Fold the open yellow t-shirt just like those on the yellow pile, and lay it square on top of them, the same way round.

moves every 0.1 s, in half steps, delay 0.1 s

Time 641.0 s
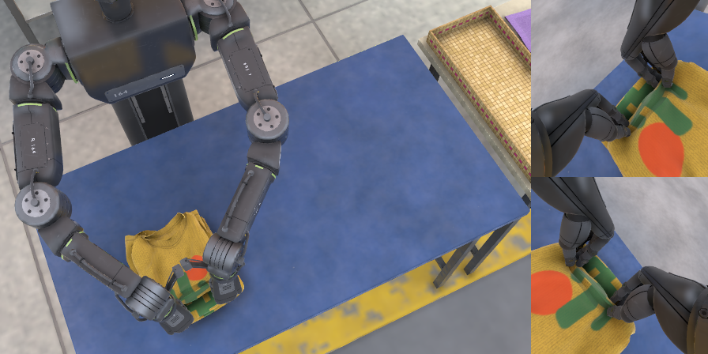C565 R440853336477585547561550438004t513527606i519543606m503542606r489540603l477544591e377793375 L461853349471586543477451584000t513469606i519458606m503457606r489459603l477460592e494790420

Rt502531486i497483492m501491495 Lt503468485i497515493m501509495
Rt505544473i496475486m502487492 Lt506454472i496522487m502515492
Rt506546469i495473484m502486491 Lt507452468i496523485m502517491
Rt506545470 Lt507453469
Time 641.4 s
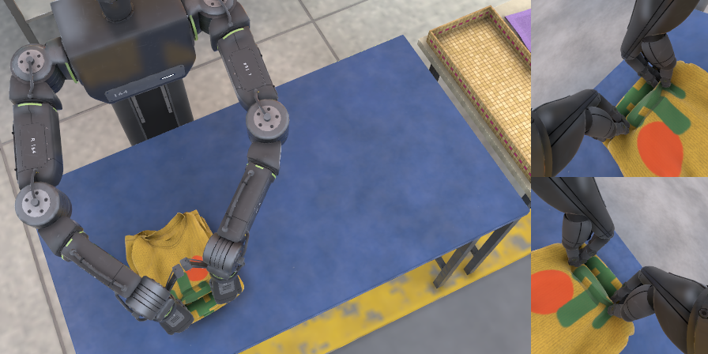C565 R440853336477585547561550438001t514529605i518544606m503542606r489539603l476540591e377793375 L461853349471586543477451584000t512462605i518461604m503456607r489461603l477461592e494790420

Lt508459471
hold
Rm502485491
hold
hold
R499498504
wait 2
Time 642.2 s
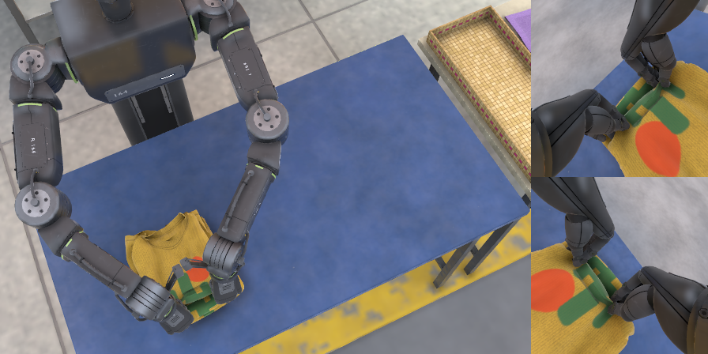C565 R440853336477585547561550438001t514529605i519544606m503542606r489539603l477540591e377793375 L461853349471586543477451584000t511458604i518461604m501455608r489461603l477461592e494790420

R497500503
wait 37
R500498503 L500498503
R501496501499500499500 L501498501
R503496500 L504496499499500499500
R503496497 L507494499
